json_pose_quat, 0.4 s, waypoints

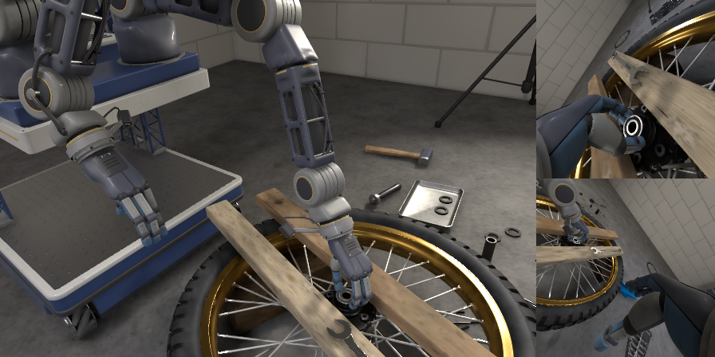R 573 -192 429, 0 0 -100, 100 0 0, 81, tips 13 -10 103, 18 89 104, 3 90 105, -11 90 102. L 800 52 202, 0 -4 -100, -95 31 -1, 32, tips 13 -17 105, 20 -62 105, 5 -60 105, -8 -36 47. Camera 1056 -425 775, -58 64 -50, 77 64 -7
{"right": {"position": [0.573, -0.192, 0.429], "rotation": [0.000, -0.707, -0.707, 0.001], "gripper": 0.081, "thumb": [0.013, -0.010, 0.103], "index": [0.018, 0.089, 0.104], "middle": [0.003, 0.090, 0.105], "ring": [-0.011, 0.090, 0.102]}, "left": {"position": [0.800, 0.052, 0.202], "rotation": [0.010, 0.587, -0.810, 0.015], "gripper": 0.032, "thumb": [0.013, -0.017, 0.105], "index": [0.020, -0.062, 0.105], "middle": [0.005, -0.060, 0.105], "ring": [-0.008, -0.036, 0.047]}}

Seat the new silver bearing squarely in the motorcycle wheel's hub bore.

{"right": {"position": [0.572, -0.192, 0.429]}, "left": {"position": [0.800, 0.052, 0.200], "rotation": [0.010, 0.586, -0.810, 0.015], "gripper": 0.017, "thumb": [0.013, -0.022, 0.104], "index": [0.020, -0.058, 0.104], "middle": [0.005, -0.057, 0.104]}}
